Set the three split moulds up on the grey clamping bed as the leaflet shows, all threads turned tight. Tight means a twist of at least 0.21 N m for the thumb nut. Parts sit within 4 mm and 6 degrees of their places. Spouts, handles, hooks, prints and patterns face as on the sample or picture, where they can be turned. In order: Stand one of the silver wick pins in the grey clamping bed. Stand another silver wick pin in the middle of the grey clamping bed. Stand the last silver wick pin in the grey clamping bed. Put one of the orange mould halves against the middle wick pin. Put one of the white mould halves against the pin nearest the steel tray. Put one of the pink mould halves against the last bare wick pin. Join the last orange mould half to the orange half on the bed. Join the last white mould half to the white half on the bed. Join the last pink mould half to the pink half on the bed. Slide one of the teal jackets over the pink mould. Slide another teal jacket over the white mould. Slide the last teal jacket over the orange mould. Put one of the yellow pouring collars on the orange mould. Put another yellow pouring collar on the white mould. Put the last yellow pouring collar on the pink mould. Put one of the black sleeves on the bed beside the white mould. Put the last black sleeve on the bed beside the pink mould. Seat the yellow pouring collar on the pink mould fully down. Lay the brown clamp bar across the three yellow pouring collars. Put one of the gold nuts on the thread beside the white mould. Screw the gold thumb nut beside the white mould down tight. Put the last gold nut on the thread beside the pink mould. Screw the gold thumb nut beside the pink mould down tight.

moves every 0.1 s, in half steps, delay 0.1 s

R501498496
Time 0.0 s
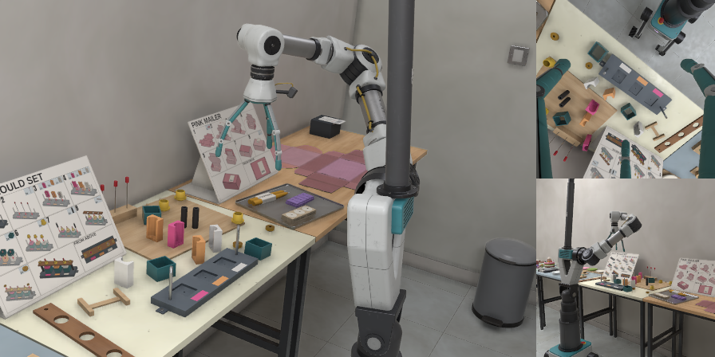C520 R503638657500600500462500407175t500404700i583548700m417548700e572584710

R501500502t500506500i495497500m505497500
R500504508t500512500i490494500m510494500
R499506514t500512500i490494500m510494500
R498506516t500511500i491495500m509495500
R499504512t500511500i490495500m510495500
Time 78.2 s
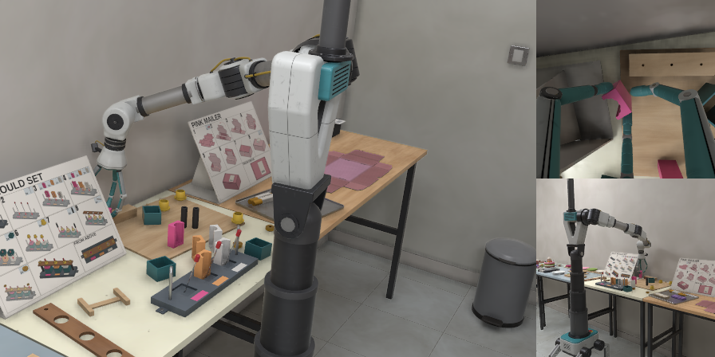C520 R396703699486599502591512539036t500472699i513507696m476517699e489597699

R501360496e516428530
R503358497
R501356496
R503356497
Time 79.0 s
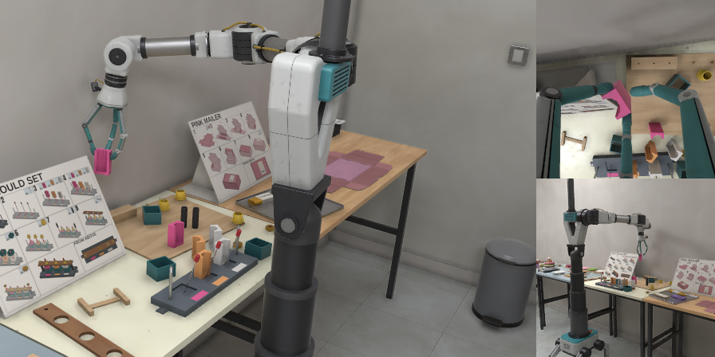C520 R396657698486599502591512539036t500472699i513507696m475517699e495574708

R535444457500486498500
R552484436500478498500
R566514421500470498500
R576542411500464498500
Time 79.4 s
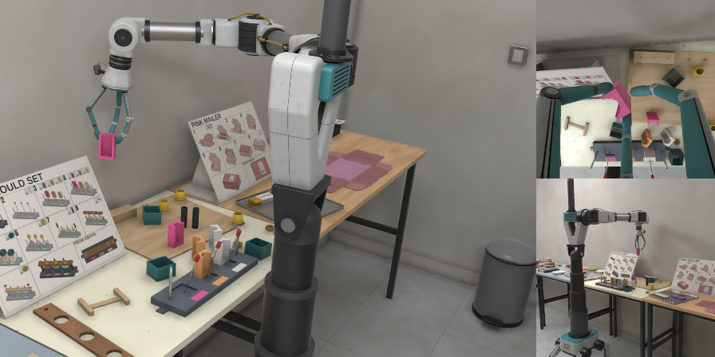C520 R401646692486599502588512546036t500472699i513507696m475517699e499569710

R577558407501460496500t500509498m509486496e535516516
R577568409501458496500
R575570408501456496500
R575570408500456498500
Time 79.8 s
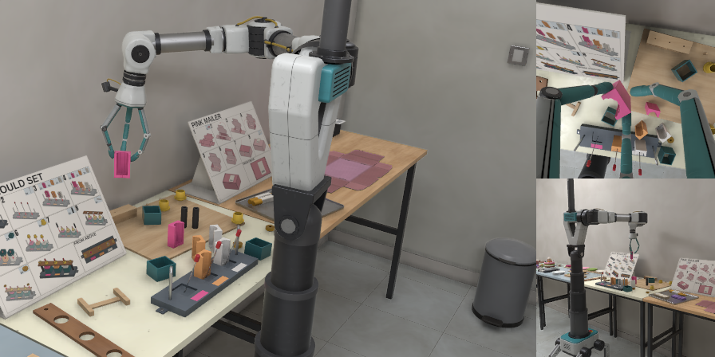C520 R414655677487599500576510565036t500472699i513507696m475516699e504571713

R577570409500454498500
R576572411500454498500
R576572411500452498500
R574570410500452500500
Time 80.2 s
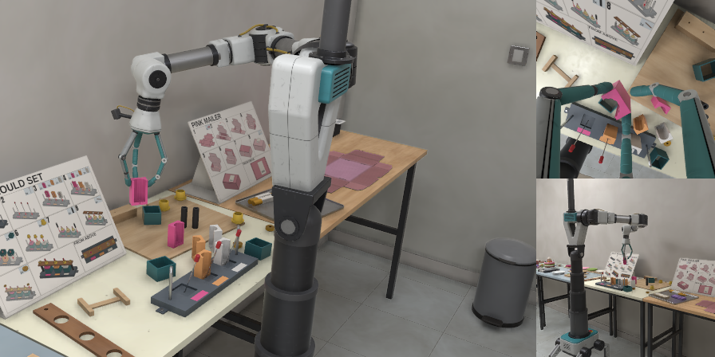C520 R427667662489599497556509583036t500472699i513507696m475516699e507576714

R574570410500454500500
R576572411498456500500
R574572410498458500500e490534489
R575572408500460500500
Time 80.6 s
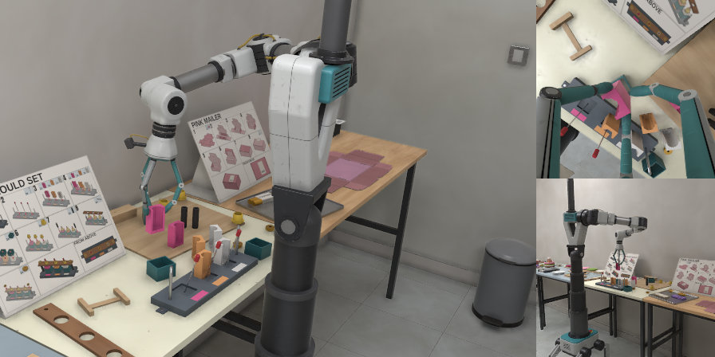C520 R440680647490599494531508595036t500472699i513507696m475516699e506583713

R574574410500462500500
R571574414500466500500
R565572425500472502500
R548560441500480502500
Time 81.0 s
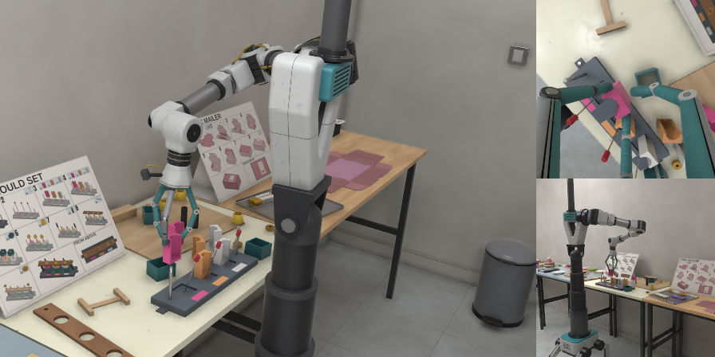C520 R453693632491599492508509599036t500472699i513507696m475516699e501590709

R534548461
R517528479500496500500
hold
hold
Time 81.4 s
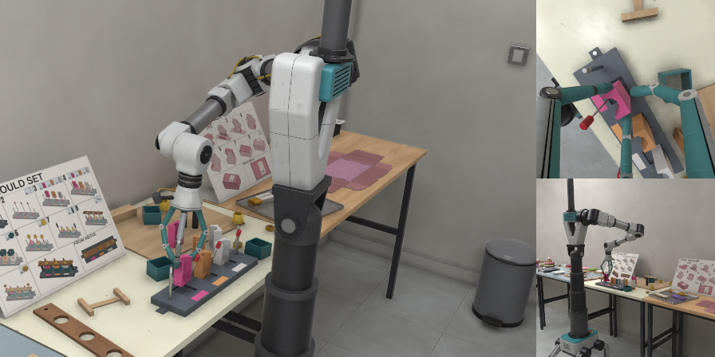C520 R460703624491599491499509600036t500472699i513507696m475516699e499597705

hold
R496506499500500498500
R492516500500502498500
R492520500
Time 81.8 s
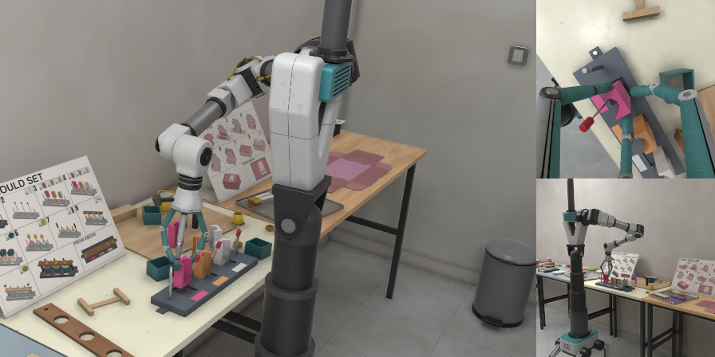C520 R459704624492599491499509600036t500472699i513507696m475516699e499597705

R494518499
R498516500
R500516498
hold
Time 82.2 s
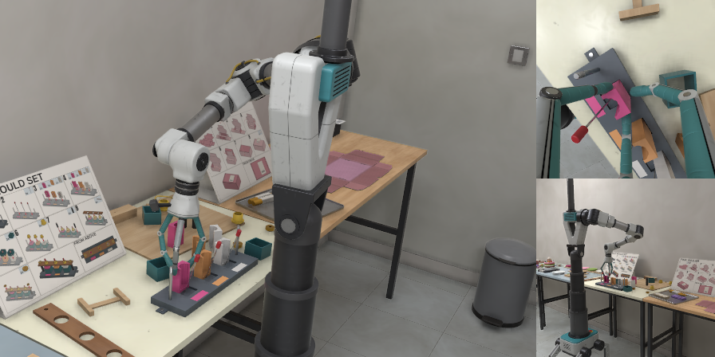C520 R458707624492599491500509600036t500472699i513507696m475516699e498599704

hold
hold
Rt500506499m507490498
R498498500t500502499m502496499
Rt500499500m499500500
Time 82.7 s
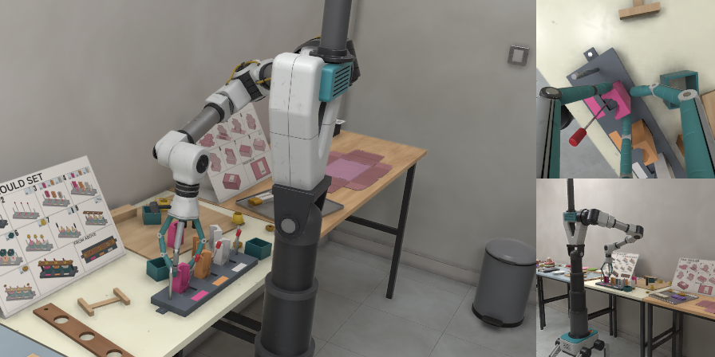C520 R458708624492599491500509600036t500471699i513507696m475516699e498600704

R496496501t500499500i501501500m499501500
R498484500t500499500i502501500m499501500e499486504
R500470500t500498500i503502500m498501500
R503454505t500494500i508505501m495502500
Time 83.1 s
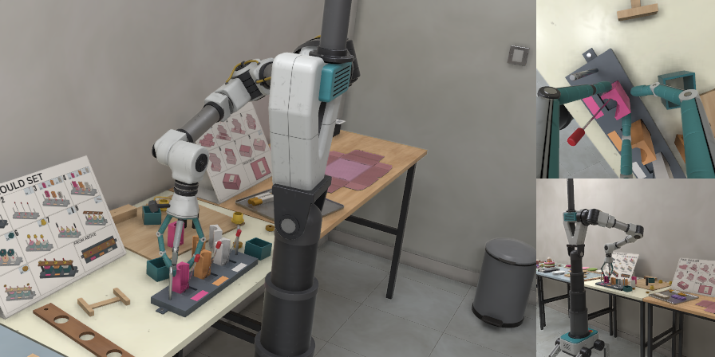C520 R458707625492599491500509600041t500469699i514508696m472518699e498599704

R509450516500502498500t500494500i513508502m495502500
R516454545503504497500i513508503m497500500
R524466573503506495500t500500501i509506502m500499500
R534482602505508495500i505503502
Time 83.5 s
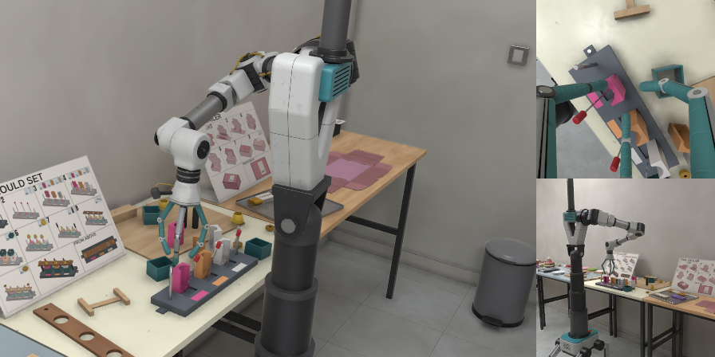C520 R459700630493599492501508600058t500463699i528516698m468519699e500594707

R540494618506508493500
R543504625508510494500e599464541
R541510624508510492500
R538512620508510492500
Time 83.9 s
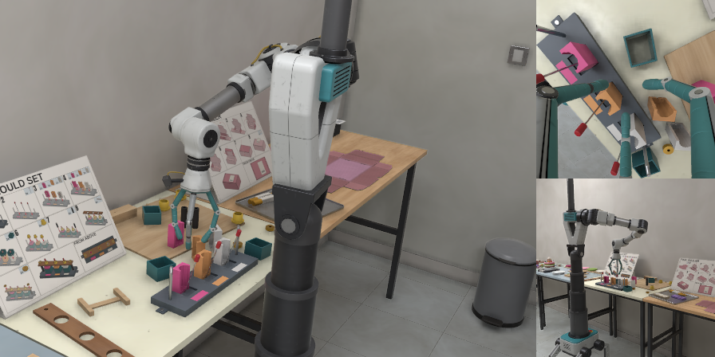C520 R466699650496600496507505600059t500464700i531518700m469518699e516588715

R536512611508508494500
R531508587505506495500
R522506563
R513502532502502499500
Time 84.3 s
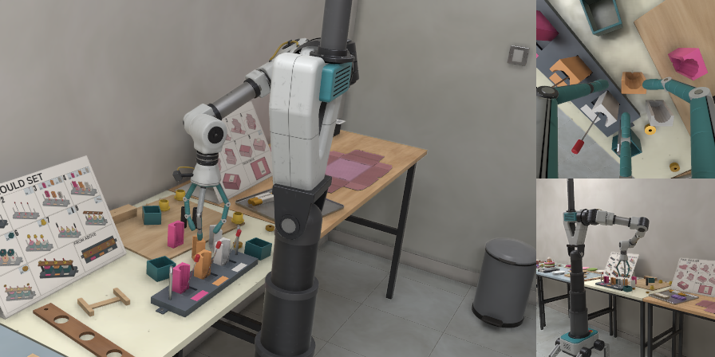C520 R472701669500600499512501599059t500464700i531518700m469518699e529584719

R505500513
hold
hold
hold
R499510496t500498500i501501500m499500500
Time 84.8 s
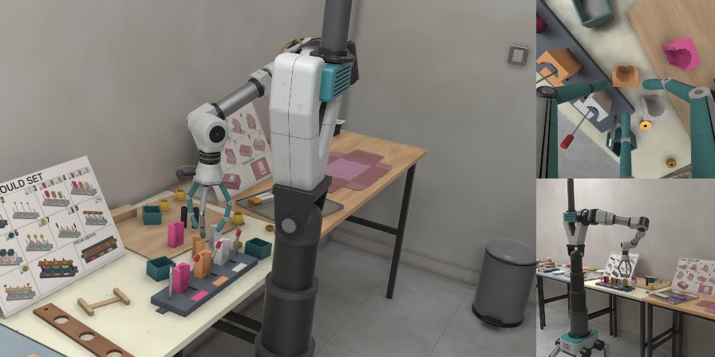C520 R473701672500600500512500599059t500464700i531518700m469518699e533584720

R499524496502500500500
R501538496t500499500
R501542496i501500500
R503538497
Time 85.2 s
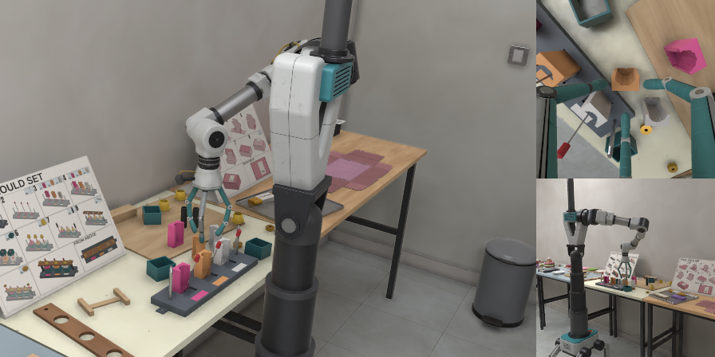C520 R472706672500600500512500599061t500463700i532519700m468518699e531585719

R501528496e492508498
R502514499e500502500
Re502498500
hold
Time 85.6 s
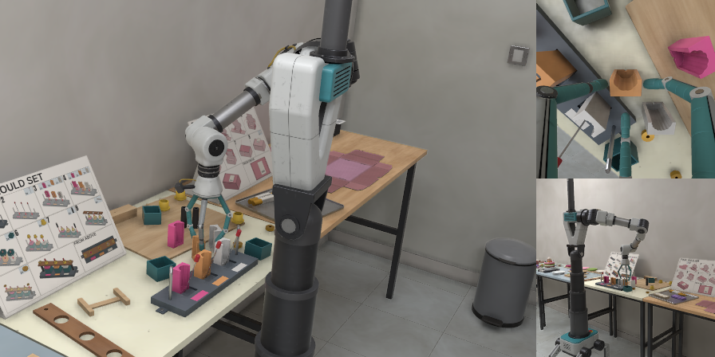C520 R473711672500600501512499599061t500463700i532519700m468518699e529587718

R501498496
hold
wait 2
Rt500506500i495497500m505497500
R500500498t500512500i490494500m510495500
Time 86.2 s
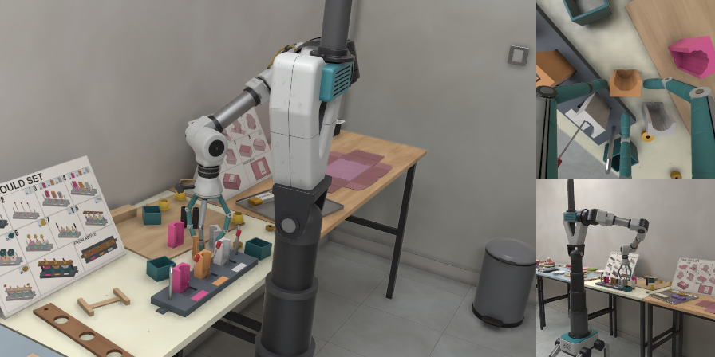C520 R473711672500600501512499599061t500463700i532519700m468518699e529587718

Rt500512500i489494500m510494500
Rt500503499i497498499m503498499
Rt500505498i493494497m504497498
Rt500508497i489491496m507496497
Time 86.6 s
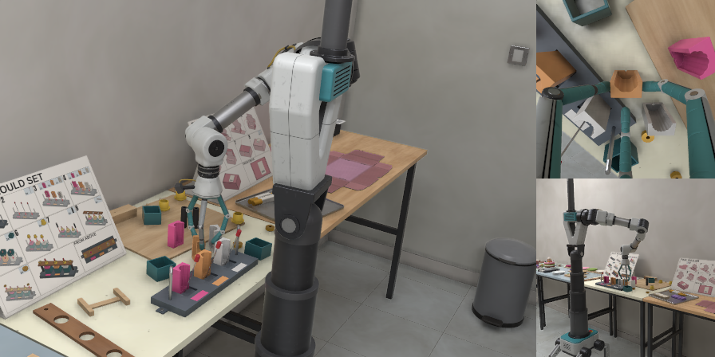C520 R472711672500600501512499599045t500470700i526517700m477513699e528587718

Ri490491497
R501496496t500511498i489490497m507496499
R503482495i490489497
R502466490500502500500m502499500
